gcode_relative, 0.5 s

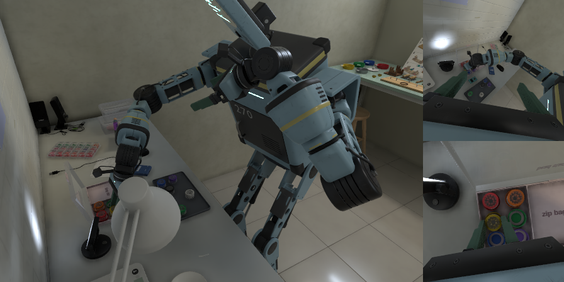R 630 -140 33, 35 -3 -94, -7 -100 1, 33. L 400 93 480, 26 -81 -52, -86 -44 25, 110. Base. Camera 845 686 763, -53 -68 -50, -79 61 1

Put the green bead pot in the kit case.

T1 G91 G1 X0.3 Y0.1 Z-4.7 A0.0 B0.0 C0.0 S47.9
